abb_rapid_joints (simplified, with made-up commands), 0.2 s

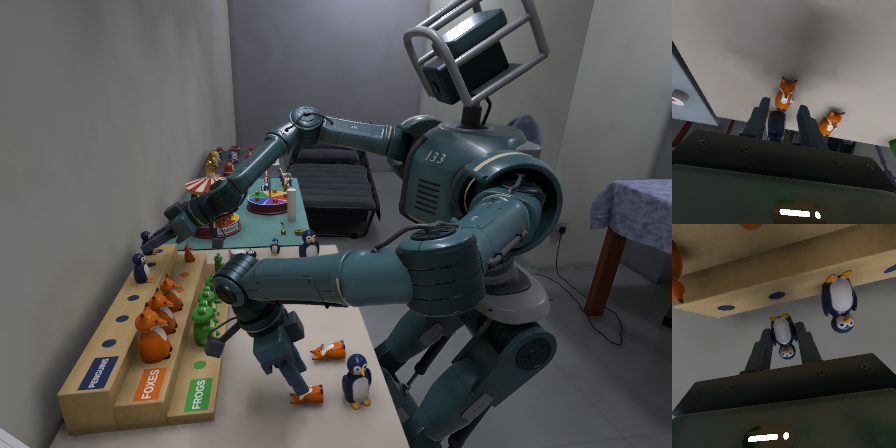R joints 102 13 -127 70 -136 40 -86, 726 -96 137, 85 1 -53, -1 100 0, 32. L joints 96 50 -113 92 -71 91 38, 408 285 56, -41 0 -91, -1 -100 0, 39. Torso joints 319. Base. Camera 443 837 558, -15 -91 -38, -99 15 3
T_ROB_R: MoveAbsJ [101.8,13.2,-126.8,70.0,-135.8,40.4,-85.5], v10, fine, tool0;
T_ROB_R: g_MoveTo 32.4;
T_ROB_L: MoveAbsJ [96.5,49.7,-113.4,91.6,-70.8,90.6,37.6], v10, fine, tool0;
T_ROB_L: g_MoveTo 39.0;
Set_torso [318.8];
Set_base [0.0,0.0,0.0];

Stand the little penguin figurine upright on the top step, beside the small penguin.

T_ROB_R: MoveAbsJ [101.1,13.1,-126.8,69.6,-136.6,40.3,-84.9], v20, fine, tool0;
T_ROB_R: g_MoveTo 24.5;
T_ROB_L: MoveAbsJ [95.6,49.3,-113.6,91.2,-71.2,89.8,37.5], v20, fine, tool0;
Set_base [0.1,0.0,0.0];
